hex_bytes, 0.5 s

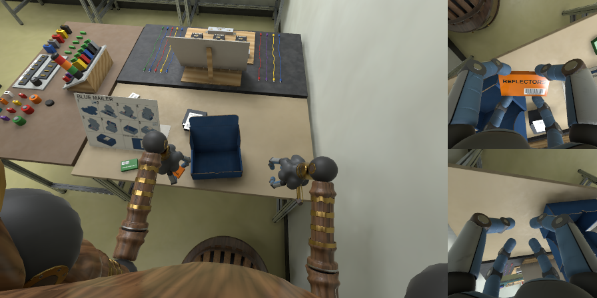R 238 844 364, -23 91 35, -70 -40 59, 48, tips 0 -33 178, 33 0 179, 0 34 179, -34 0 179. L -235 887 406, 0 99 11, -96 3 -27, 73, tips 0 47 177, 45 2 177, -2 -46 178, -46 -2 178. Base. Camera 1020, 0 87 50, 100 0 0

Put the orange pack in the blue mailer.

800800800800800800C1B8008008008008008008008008008008008009873957F88358153A0B39800800800800800800800800800800800800800800800
